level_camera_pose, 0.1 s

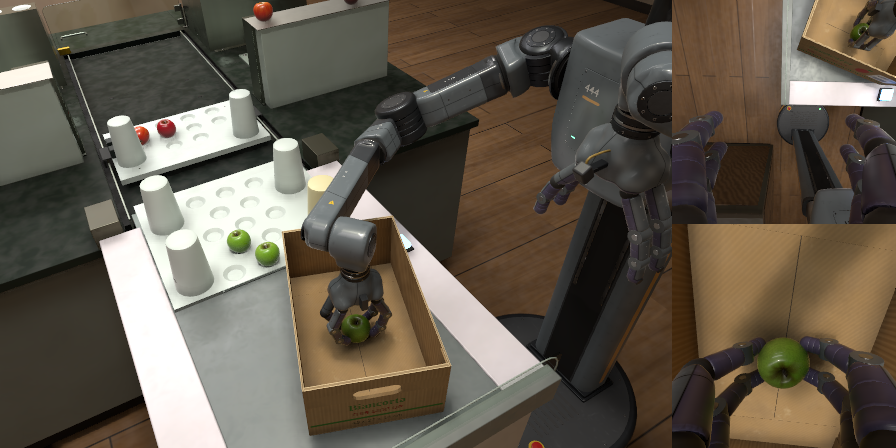R 8 930 726, 0 100 0, 95 0 32, 42, tips 22 -31 175, 22 30 175, -22 31 175, -22 -31 175. L 371 535 587, 0 100 0, -48 0 88, 151, tips 22 88 176, 22 -88 176, -22 -88 176, -22 88 176. Camera 958, -3 65 76, 100 4 0
R502733432500600500595500532042t500500500i500500500m500500500r500500500 L593634397500600500452500588151t500500500i500500500m500500500r500500500

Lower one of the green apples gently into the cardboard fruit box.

R502732432500600500595500532027t500505498i501494498m500492498r500508498
